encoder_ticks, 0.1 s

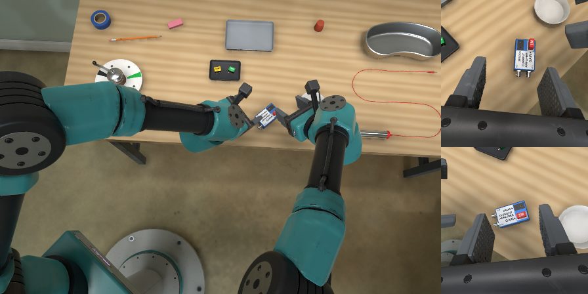R joints -10 57 63 36 47 92, 793 -17 146, 21 74 -64, 96 -28 -1, 56. L joints -17 44 98 60 -22 106, 717 68 136, 78 -11 -62, -20 -98 -8, 64. Camera 445 -83 946, 18 16 -97, 66 -75 0
1936,2694,2768,2460,2586,3094,56,1858,2552,3166,2735,1795,3251,64

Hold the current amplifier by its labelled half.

1936,2793,2595,2463,2690,3092,56,1854,2605,3126,2640,1781,3387,64
